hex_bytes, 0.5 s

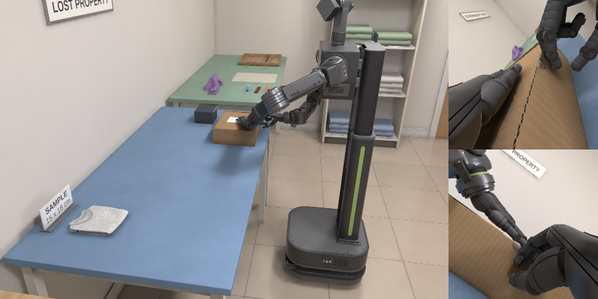R 198 760 1927, -75 66 -1, -66 -74 12, 11, tips 13 27 105, 20 51 105, 6 51 105, -8 33 56, -18 32 50. L 113 781 1898, -9 92 39, 20 40 -90, 25, tips 47 -87 62, 22 -121 81, 4 -129 85, -15 -122 81, -33 -103 72. Base. Camera 821, 0 42 91, 100 1 0

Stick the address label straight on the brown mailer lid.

81D8378427F67D8825D8B8008008008008008007EE804802800800800800800800800800800800800800B62800800800800800800800800800800800800800800800800800800
